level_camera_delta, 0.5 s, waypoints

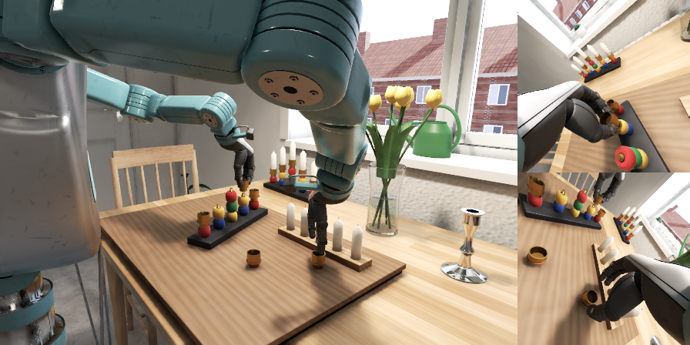R 123 290 642, 0 100 0, 4 0 100, 52, tips 15 13 124, 24 80 125, 7 81 125. L -44 232 901, 0 100 0, -37 0 -93, 22, tips 15 -28 124, 23 -65 125, 6 -65 125. Base. Camera 374, 0 23 97, 100 0 0

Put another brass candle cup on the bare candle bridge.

R500500500500500500499t500500500i500499500m500500500 L500505500501500499485t500492498i500504499m500504498
